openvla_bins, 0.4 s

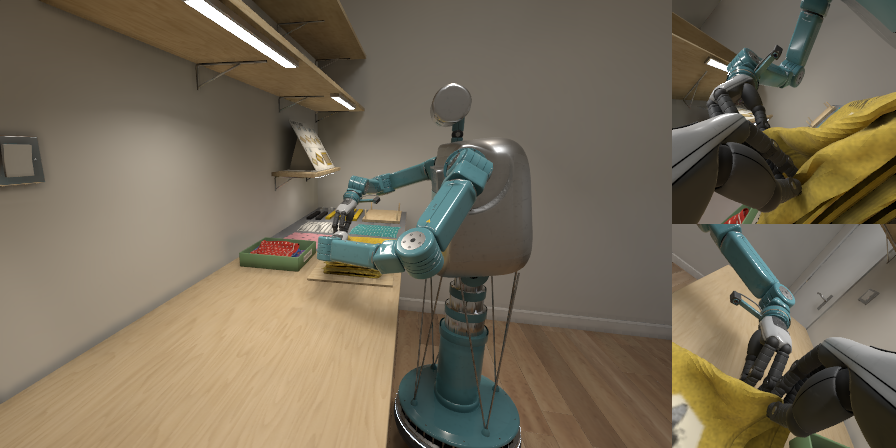R 22 39 1198, -13 99 2, -51 -5 -86, 0, tips 16 41 123, 21 56 124, 4 56 124. L 24 105 1165, 8 60 79, -12 80 -59, 0, tips 16 -40 123, 21 -54 126, 4 -50 124. Base. Camera 1220, 1 -98 -22

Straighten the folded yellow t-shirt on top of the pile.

130 126 130 128 128 128 0 128 128 128 128 128 128 128 128 128 128 128 136 135 128 127 0 128 128 128 128 128 128 128 128 128 128 128 128
